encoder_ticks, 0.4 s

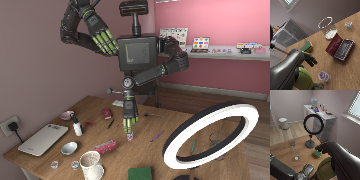R joints 120 30 -83 71 115 -78 37, 520 -56 494, -24 39 -89, 92 37 -8, 96, tips 15 -12 123, 21 106 124, 4 106 125, -13 107 122, -28 104 102. L joints 87 8 -104 83 -130 72 -89, 558 -27 88, 1 1 -100, -100 -8 -1, 56, tips 15 -12 125, 24 -83 125, 6 -83 125, -9 -40 66, -21 -39 60. Torso joints 374. Base. Camera 1202 111 621, -89 -12 -45, -10 99 -8
3414,2387,1102,2860,3352,1164,2468,96,15,-12,123,21,106,124,4,106,125,-13,107,122,-28,104,102,3038,2144,860,2992,566,2868,1038,56,15,-12,125,24,-83,125,6,-83,125,-9,-40,66,-21,-39,60,374,0,0,2048

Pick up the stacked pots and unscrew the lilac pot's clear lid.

3414,2387,1102,2860,3352,1164,2468,96,15,-12,123,21,106,124,4,106,125,-13,107,122,-28,104,102,3005,2138,839,2972,534,2843,1056,45,15,-15,124,24,-78,125,6,-78,125,-10,-40,65,-21,-39,60,374,0,0,2048
